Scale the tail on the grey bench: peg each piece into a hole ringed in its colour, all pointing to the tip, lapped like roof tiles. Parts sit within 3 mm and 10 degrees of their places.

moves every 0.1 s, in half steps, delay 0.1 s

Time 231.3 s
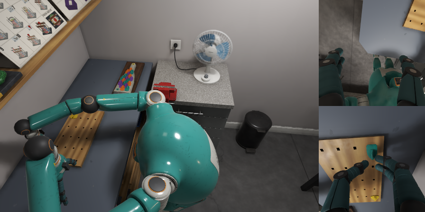C547 R348733390501599510401499515014t500484645i512515647m488515647e414677418 L414681324499600500498500600126t500575645i512426647m488426647e440658263

hold
hold
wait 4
R500506500
R500514500
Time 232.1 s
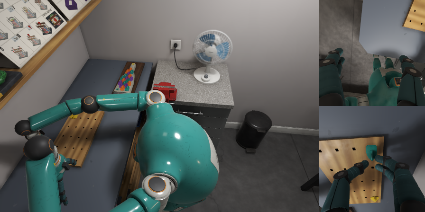C547 R348734390500599510401499515014t500484645i512515647m488515647e414677419 L414681324499600500498500600126t500575645i512426647m488426647e440658263

R499522498
R499524498
R502522499
R500518500
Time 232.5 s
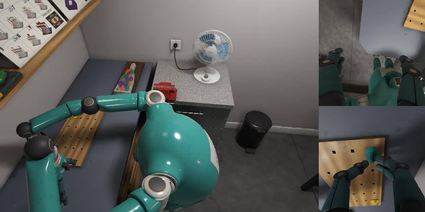C547 R348738390500599511401499515014t500484645i512515647m488515647e414680419 L414681324499600500498500600126t500575645i512426647m488426647e440658263

R500512500
R500508500
R500504500
R500502500
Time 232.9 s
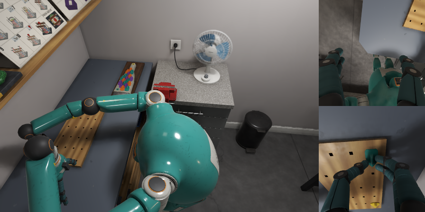C547 R348741390500599510401499515014t500484645i512515647m488515647e414681419 L414681324499600500498500600126t500575645i512426647m488426647e440658263

Rt500503501i500496500m500495500
Rt500504501i500495500
Rt500505500i500495500m500494500
Rt500506500i500495500m500494500
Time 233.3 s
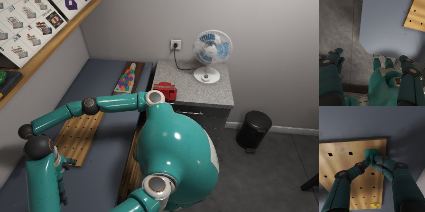C547 R348741390500599510401499515009t500486646i512512647m488512647e414681419 L414681324499600500498500600126t500575645i512426647m488426647e440658263

Rt500506500i500495500m500494500
Rt500501499i500499499m500499499
Rt500504498i500497498m500497498
Rt500506496i500495497m500495497
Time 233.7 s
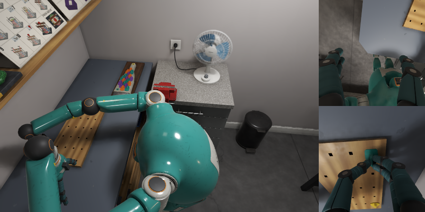C547 R348741390500599510401499515002t500490646i512509647m488509648e414681419 L414681324499600500498500600126t500575645i512426647m488426647e440658263

Rt500506497m500496498
Rm500495499
Ri500496499
Rm500496498
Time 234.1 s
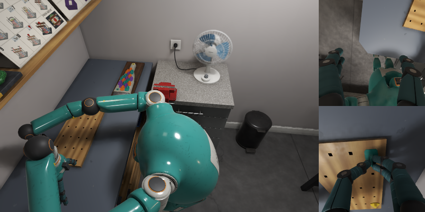C547 R348741390500599511401499515001t500490645i512509646m488508647e414681419 L414681324499600500498500600126t500575645i512426647m488426647e440658263

hold
R500498500
R500492500
R500482500
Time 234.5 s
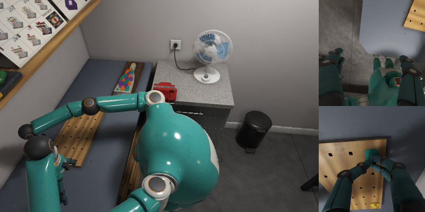C547 R348741390500599511401499515001t500490645i512509647m488508646e414680419 L414681324499600500498500600126t500575645i512426647m488426647e440658263

R501466502
R504450509500502500500
R516442526e502450548
R525442546
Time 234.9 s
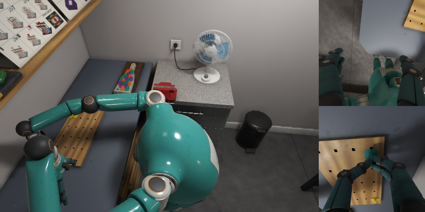C547 R349734391500599510401499516001t500490645i512509647m488508646e414677420 L414681324499600500498500600126t500575645i512426647m488426647e440658263

R538452568
R549468583
R554484591
R554492591e535472610
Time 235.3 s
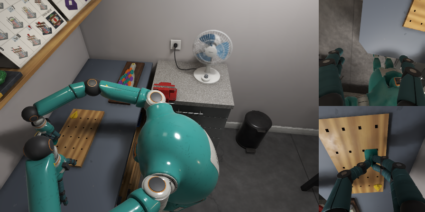C547 R356723405500599511401498516001t500490645i512509647m488508646e416666443 L414681324499600500498500600126t500575645i512426647m488426647e440658263

R554498591499502498500
R553500590
R554502591
R553500592
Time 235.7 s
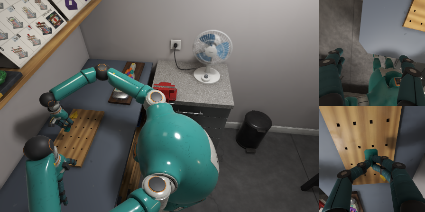C547 R370723428500599510401498517001t500490645i512509647m488508646e429661472 L414681324499600500498500600126t500575645i512426647m488426647e440658263

R552500591e560492575
R553500590
R553498590
R553500592500502497500
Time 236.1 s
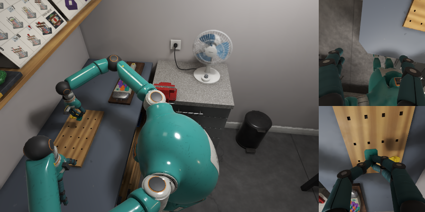C547 R380722445500599510401498517001t500490645i512509647m488508646e439660485 L414681324499600500498500600126t500575645i512426647m488426647e440658263

R553500592
R553502592
R553500592502500499500
R554500591
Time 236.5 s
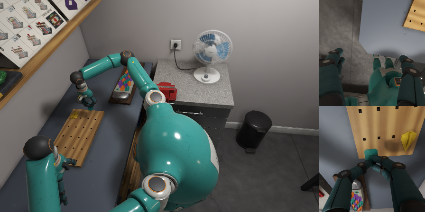C547 R394723469501599510402499518001t500490645i512509647m488508646e460663501 L414681324499600500498500600126t500575645i512426647m488426647e440658263

R553500590
R552500591
R552500591t500505498i500495498m500496499
R553500592502502499500
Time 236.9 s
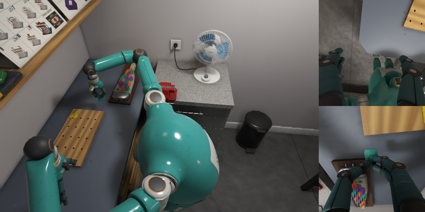C547 R404723486500599511402499518001t500490645i512509647m488508646e474665506 L414681324499600500498500600126t500575645i512426647m488426647e440658263

R553500592
R552500591e566514510
R549504583
R542506573
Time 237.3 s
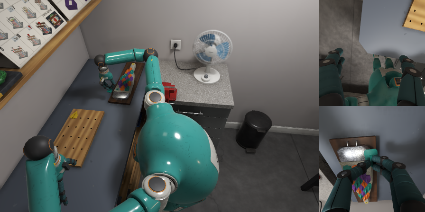C547 R416723507501599511402499518001t500490645i512509646m488508647e489667509 L414681324499600500498500600126t500575645i512426647m488426647e440658263

R534510559
R526514543
R516514526502502499500
R505512511
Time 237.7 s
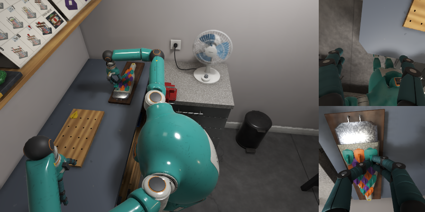C547 R424726521501599511402499519001t500490645i512509646m488508647e498669510 L414681324499600500498500600126t500575645i512426647m488426647e440658263

R501508504
hold
hold
hold
